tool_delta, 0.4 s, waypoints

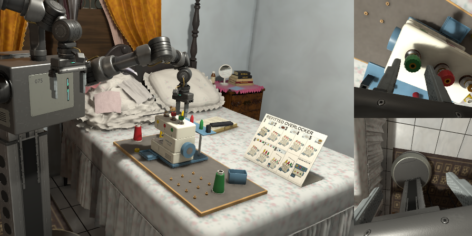R -356 306 1175, 0 100 0, -56 0 -83, 110. L 60 538 1761, 0 100 0, -74 0 68, 43. Base. Camera 1529, 2 30 95, 100 -7 0

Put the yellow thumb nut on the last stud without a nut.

R500500500500500500500 L505520426500500467500 B500500500
